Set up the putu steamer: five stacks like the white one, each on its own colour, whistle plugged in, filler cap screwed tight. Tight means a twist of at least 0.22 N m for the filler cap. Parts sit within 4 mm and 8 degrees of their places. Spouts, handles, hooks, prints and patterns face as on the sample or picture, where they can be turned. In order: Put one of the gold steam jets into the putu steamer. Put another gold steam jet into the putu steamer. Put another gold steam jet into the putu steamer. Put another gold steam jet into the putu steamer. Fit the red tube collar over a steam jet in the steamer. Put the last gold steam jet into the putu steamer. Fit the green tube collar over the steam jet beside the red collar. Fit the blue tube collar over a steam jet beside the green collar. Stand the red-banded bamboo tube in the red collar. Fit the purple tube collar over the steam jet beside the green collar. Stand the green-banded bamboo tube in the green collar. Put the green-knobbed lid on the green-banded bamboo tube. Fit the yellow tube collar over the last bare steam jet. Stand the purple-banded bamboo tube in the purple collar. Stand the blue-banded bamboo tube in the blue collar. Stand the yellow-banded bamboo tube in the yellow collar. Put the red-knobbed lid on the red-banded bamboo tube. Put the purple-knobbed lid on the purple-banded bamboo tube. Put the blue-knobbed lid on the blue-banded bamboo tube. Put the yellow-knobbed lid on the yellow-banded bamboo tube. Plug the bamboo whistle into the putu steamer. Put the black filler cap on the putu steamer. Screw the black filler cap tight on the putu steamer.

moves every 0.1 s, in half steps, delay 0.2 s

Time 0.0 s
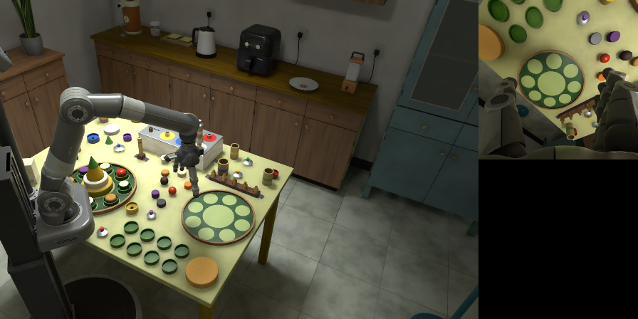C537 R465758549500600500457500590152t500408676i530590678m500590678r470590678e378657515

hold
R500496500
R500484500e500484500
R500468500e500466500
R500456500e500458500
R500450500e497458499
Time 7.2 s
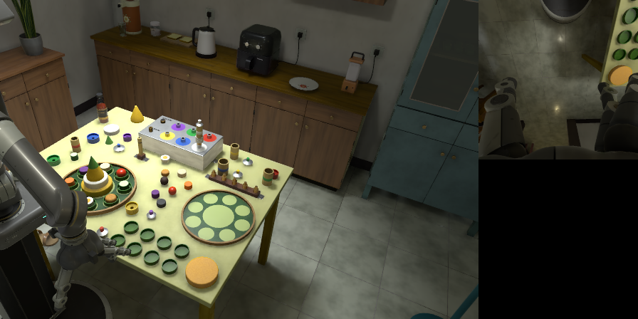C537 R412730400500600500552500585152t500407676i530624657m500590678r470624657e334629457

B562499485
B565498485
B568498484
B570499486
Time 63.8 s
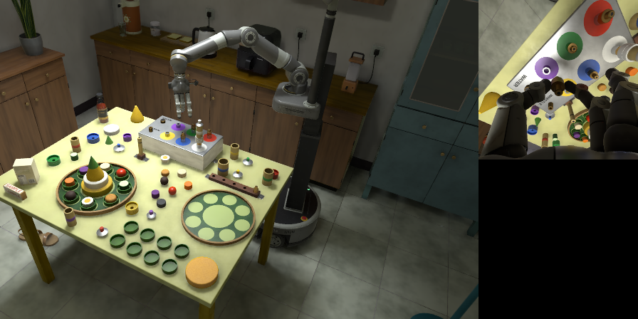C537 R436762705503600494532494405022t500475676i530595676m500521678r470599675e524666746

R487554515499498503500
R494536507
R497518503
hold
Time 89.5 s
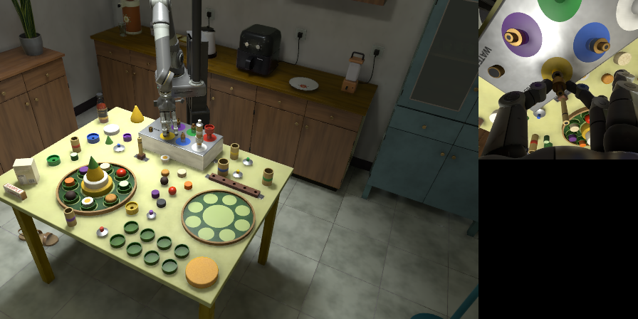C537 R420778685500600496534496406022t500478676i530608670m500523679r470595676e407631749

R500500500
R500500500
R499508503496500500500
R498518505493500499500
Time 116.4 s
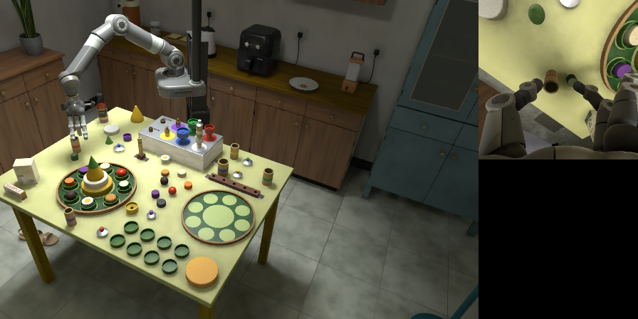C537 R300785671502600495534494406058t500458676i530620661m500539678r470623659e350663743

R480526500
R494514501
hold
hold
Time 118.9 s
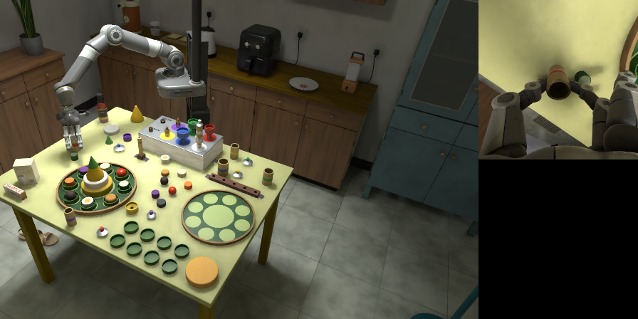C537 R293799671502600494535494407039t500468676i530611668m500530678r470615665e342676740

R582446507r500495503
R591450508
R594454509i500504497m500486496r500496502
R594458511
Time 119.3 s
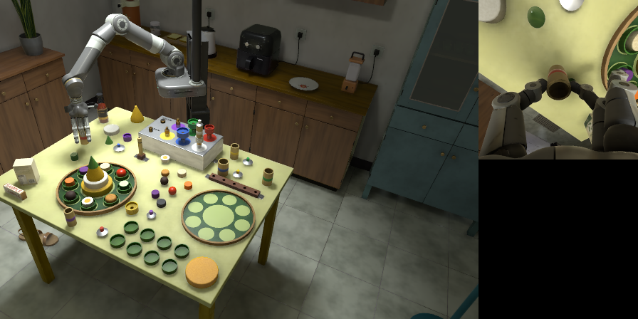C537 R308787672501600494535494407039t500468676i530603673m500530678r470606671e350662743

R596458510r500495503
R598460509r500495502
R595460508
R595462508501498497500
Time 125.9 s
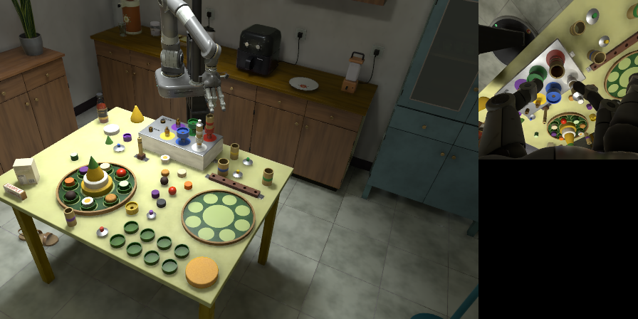C537 R479739688502600494538494408058t500459676i530625657m500539678r470616664e417628757

R500500500r500506495 B482500474
R500500500 B473501464
B466501458
Rr500505496 B461501451
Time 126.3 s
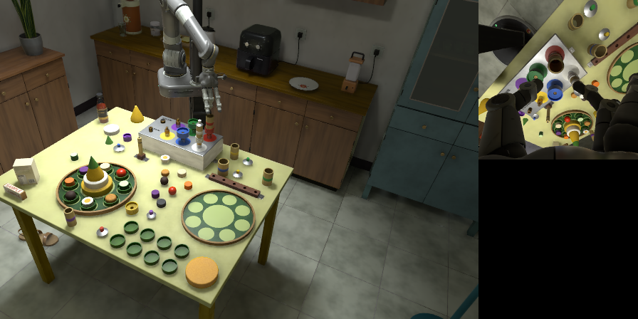C537 R475739685502600494531494405058t500459676i530625657m500539678r470616664e418628759

R500500500r500505496 B458501444
Rr500505496 B457501438
Rr500504496 B457501438
Rr500503497 B460501441
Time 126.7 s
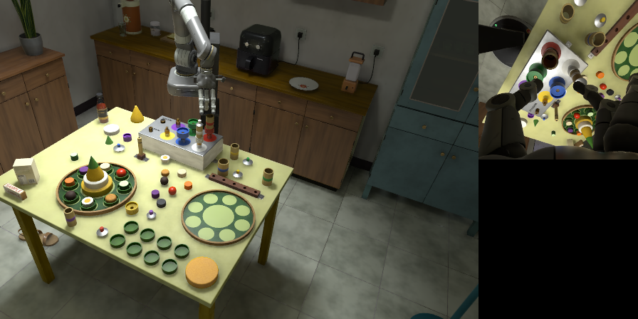C537 R473739681500600494512494401058t500459676i530625657m500539678r470621660e429628764

B464500447
B471500456
B479499466
B488499480
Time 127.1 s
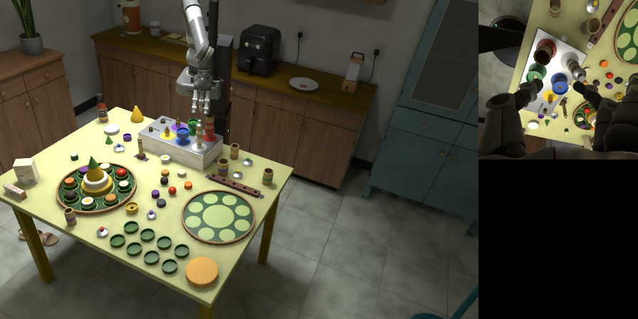C537 R469739678499600494494494400058t500459676i530625657m500539678r470624657e442628768

B497499491
R500500500 B505499490
B512499481
R496498502 B518498469
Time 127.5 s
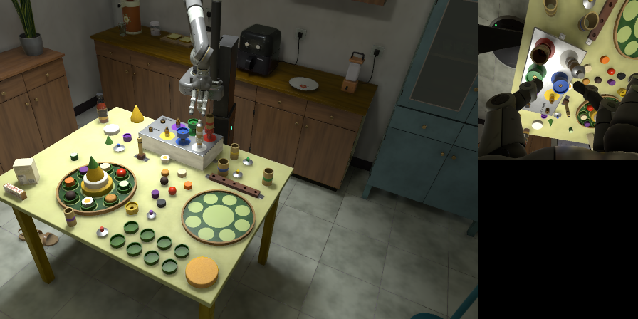C537 R468739677499600494489494401058t500459676i530625657m500539678r470625657e446628768

B524498460
B530498454
R498500501 B536497447
R496500502 B541497439
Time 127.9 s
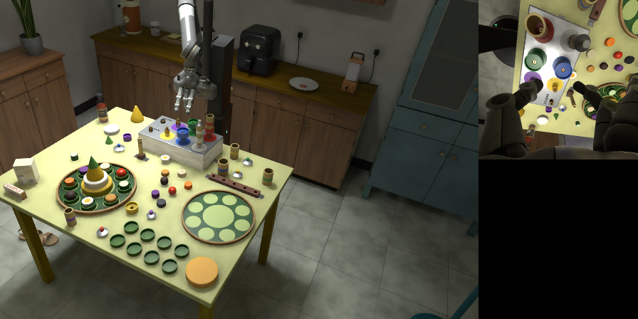C537 R448739681498600494480494402058t500459676i530625657m500539678r470625657e437628773

B544496435
B548496431
B550496428
B551496426
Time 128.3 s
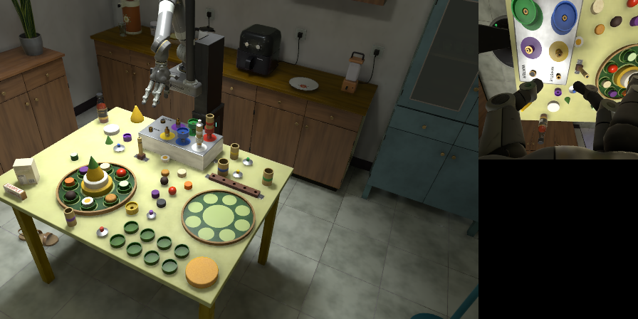C537 R408739694497600495461494408058t500459676i530625657m500539678r470625657e417628785

B552495424
B552495425
B551496427
B548496431
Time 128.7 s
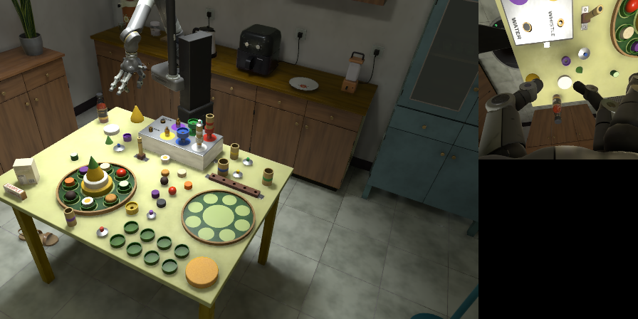C537 R364739720496600496440494420058t500459676i530625657m500539678r470625657e395628806

B545496434
B542497440
B537497448
B532497454
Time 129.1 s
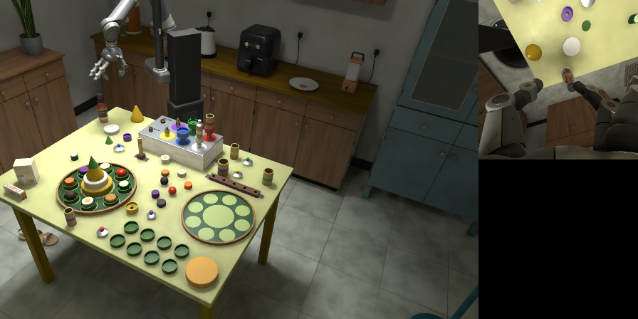C537 R331739752495600496424494435058t500459676i530625657m500539678r470625657e379628830

B526498464
B519498475
R503500497 B513499484
R504500494 B506499492
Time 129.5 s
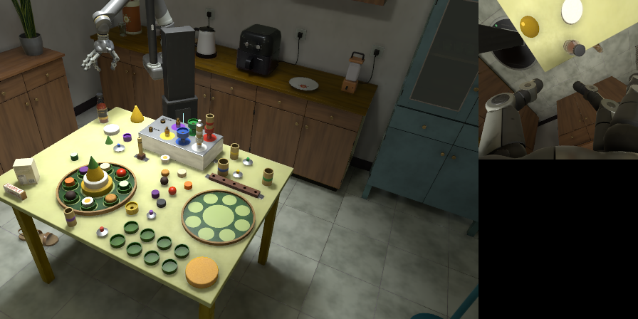C537 R313739777495600497416494447058t500459676i530625657m500539678r470625657e372628849

R503500497 B503499499
B505499504
B510499511
B515499519
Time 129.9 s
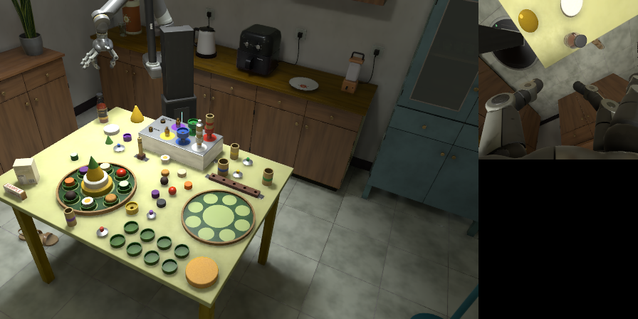C537 R311739780495600497415494448058t500459676i530625657m500539678r470625657e370628853

B520499527
R502500499 B525500536
B530501545
B534501551
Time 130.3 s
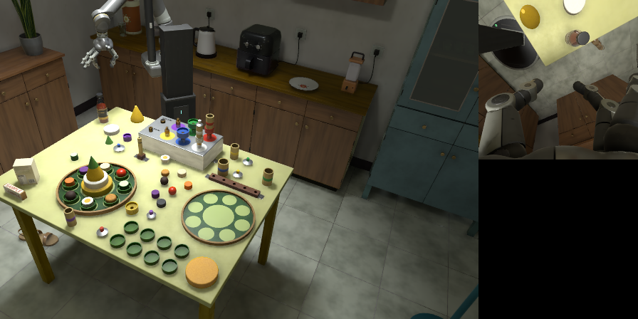C537 R311739783495600497417494445058t500459676i530625657m500539678r470625657e367628858

R500500500 B539502556
B543503562
B547503565
B551504567
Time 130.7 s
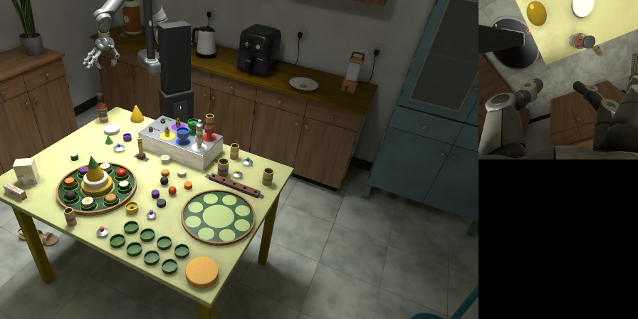C537 R313739785495600496425494434058t500459676i530625657m500539678r470625657e360628866

R500500500 B555505572
B558505574
B560506574
B563506577
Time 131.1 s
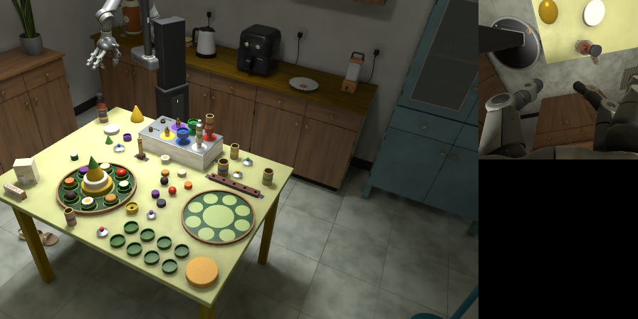C537 R316739788496600495440494420058t500459676i530625657m500539678r470625657e346628876

B565507577
B568507578
B569507578
B570507578
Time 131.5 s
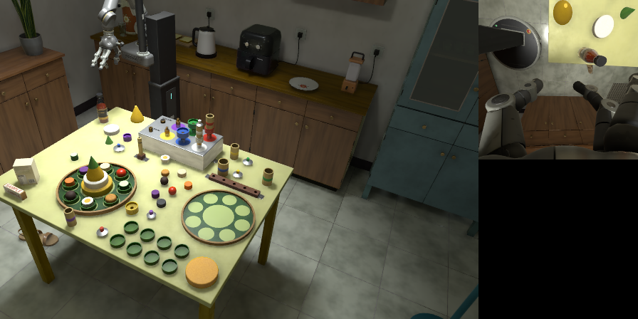C537 R318739792497600495458494410058t500459676i530625657m500539678r470625657e327628885

B570507579
B571507579
B571507579
B571507579
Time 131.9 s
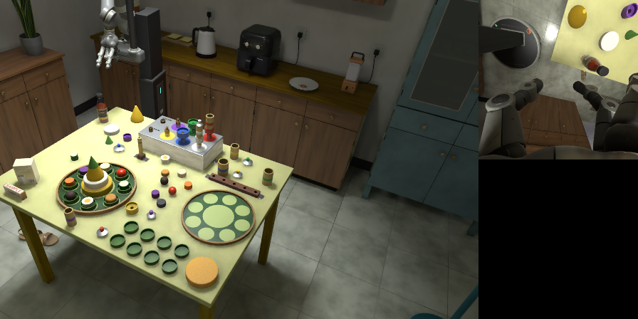C537 R318739798499600494485494401058t500459676i530625657m500539678r470625657e303628889

B570507578
B569506577
B567506574
B566506573
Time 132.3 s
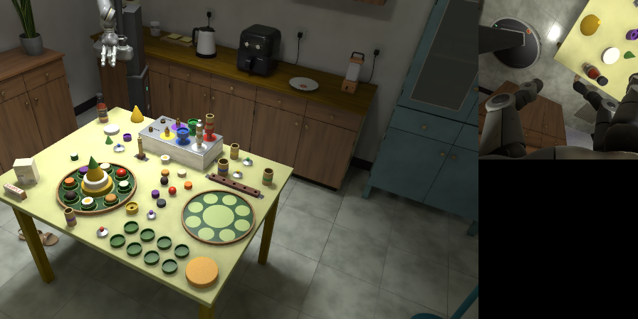C537 R317739804500600494511494401058t500459676i530625657m500539678r470625657e278628888

B564505570
B561505566
B558504564
B556504560
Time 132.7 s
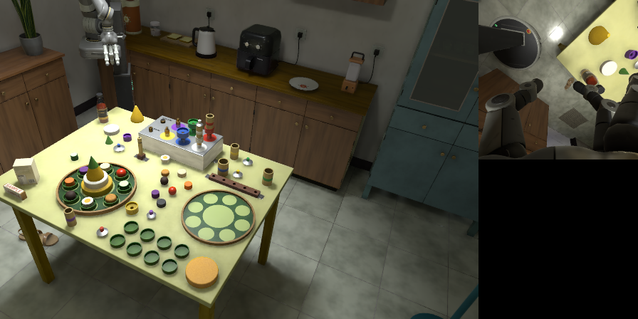C537 R314739808502600494535494406058t500459676i530625657m500539678r470625657e256628881

B553504556
B549503551
B545502546
R500500500 B541502542
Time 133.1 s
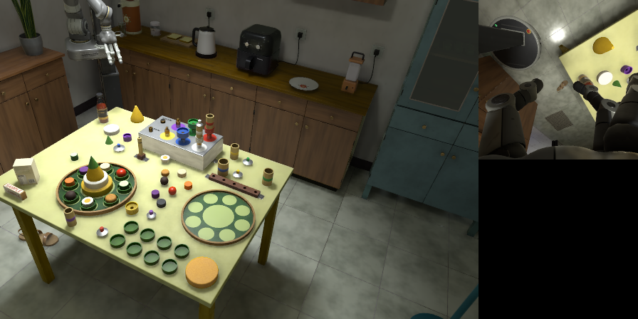C537 R311739812503600495553494416058t500459676i530625657m500539678r470625657e240628871

B537502538
B533501533
B528501527
B524500522
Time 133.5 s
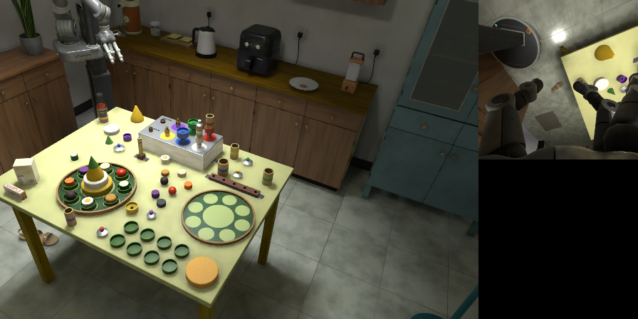C537 R309739813504600495565494424058t500459676i530625657m500539678r470625657e229628861

B519500516
R499500498 B514500513
B509500510
B504500505
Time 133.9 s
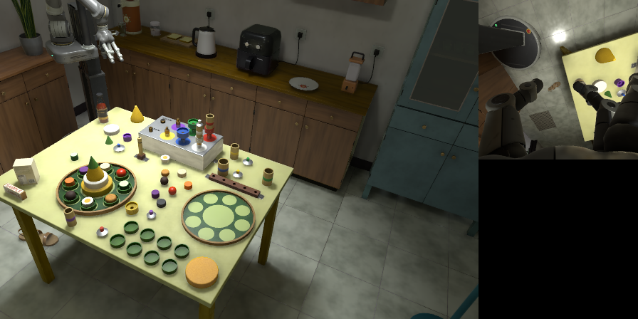C537 R306739813504600495570494429058t500459676i530625657m500539678r470625657e223628854

B503500505
B509500513
B518500524
R497498499 B526501531
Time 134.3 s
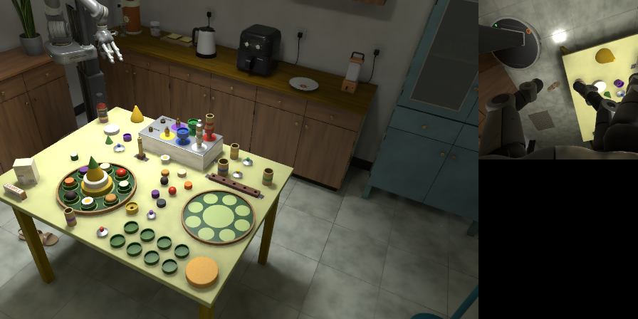C537 R306739813504600495572494430058t500459676i530625657m500539678r470625657e221628852

B534501537
B541501544
B546502553
R500500500 B552502562
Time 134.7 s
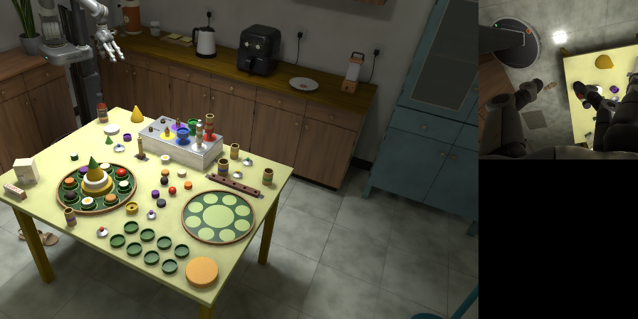C537 R305739815504600496579494439058t500459676i530625657m500539678r470625657e217628846

B556503567
B560504573
B562504575
B563504575
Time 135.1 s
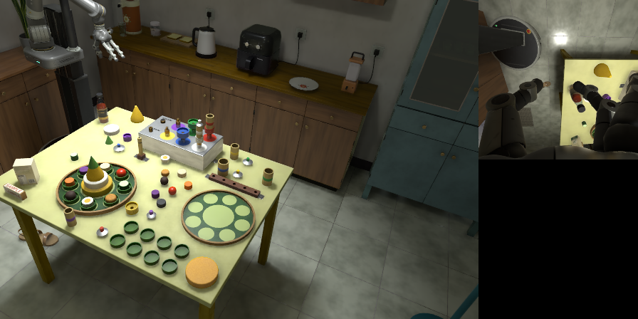C537 R301739817505600497590494456058t500459676i530625657m500539678r470625657e209628830

B563504577
B563504577
B561504574
B557504570
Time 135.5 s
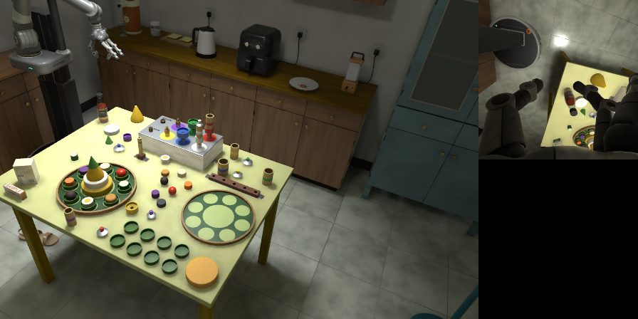C537 R296739818506600498597494479058t500459676i530625657m500539678r470625657e204628809

B553504565
B548503558
B541503549
B534502541
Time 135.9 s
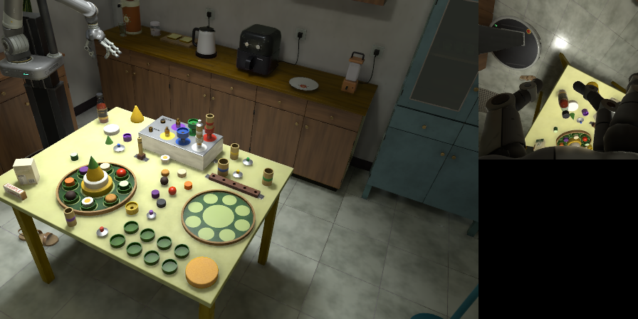C537 R292739819506600500600494500058t500459676i530625657m500539678r470625657e203628789

R501500502 B528502531
B520501521
B511501511
R500500500
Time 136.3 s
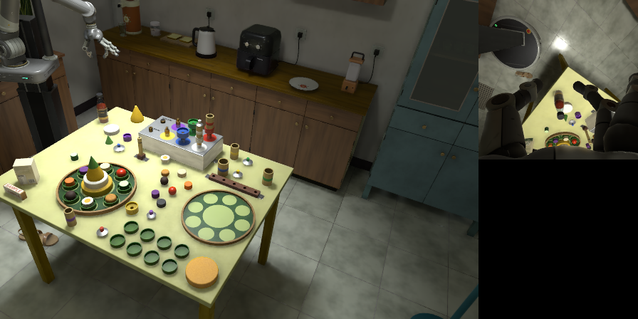C537 R289739818506600500599494513058t500459676i530625657m500539678r470625657e205628777

R499500503 B501501503
B501501504
B502501505
B503501506
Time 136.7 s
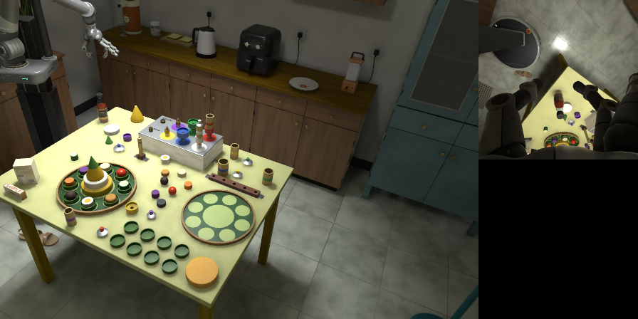C537 R289739817506600500599494513058t500459676i530625657m500539678r470625657e206628774

B504501507
B505501506
B506501506
B507501506
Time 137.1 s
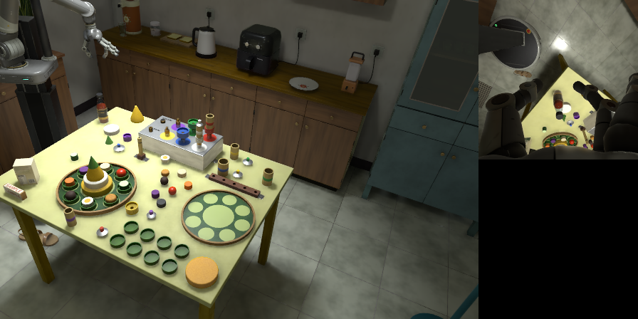C537 R289739818506600500599494515058t500459676i530625657m500539678r470625657e206628774

B507501507
B508501508
B508501509
B509501509
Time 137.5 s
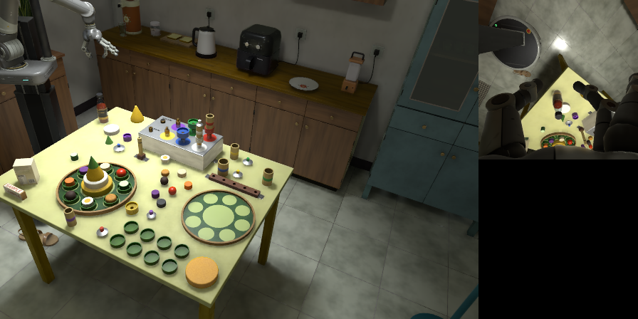C537 R288739818506600501598494518058t500459676i530625657m500539678r470625657e207628771

B509501510
B510501511
B510501511
B510501510
